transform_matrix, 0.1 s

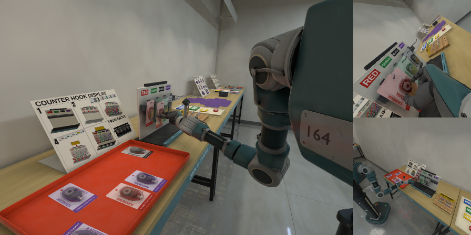R 248 -720 154, 82 -56 -8, -57 -82 -2, 23, tips 15 20 124, 15 73 125, 7 45 62, -10 42 56, -22 42 51. Base. Camera 327 156 400, -16 -94 -28, -99 17 2
matrix: 0.055 -0.565 0.823 0.248 -0.056 -0.825 -0.563 -0.720 0.997 -0.016 -0.077 0.154; gripper: 0.023; thumb: 0.015 0.020 0.124; index: 0.015 0.073 0.125; middle: 0.007 0.045 0.062; ring: -0.010 0.042 0.056; little: -0.022 0.042 0.051
base: 0.000 0.000 0.000

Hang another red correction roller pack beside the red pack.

matrix: 0.055 -0.565 0.823 0.266 -0.056 -0.825 -0.563 -0.733 0.997 -0.015 -0.077 0.154; gripper: 0.008; thumb: 0.016 0.040 0.120; index: 0.017 0.053 0.121; middle: 0.007 0.045 0.063; ring: -0.011 0.042 0.056; little: -0.021 0.042 0.051
